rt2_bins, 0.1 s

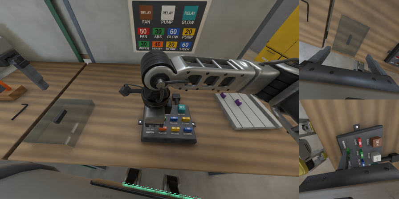R 285 24 97, 0 -1 -100, 99 10 0, 8. L 270 412 224, 0 0 -100, 26 -97 0, 110. Base. Head 9 50. Camera 116 13 417, 64 10 -76, 16 -99 0

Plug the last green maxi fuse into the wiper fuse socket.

0 127 131 123 128 128 128 255 128 128 128 128 128 128 0 128 128 128 128 128
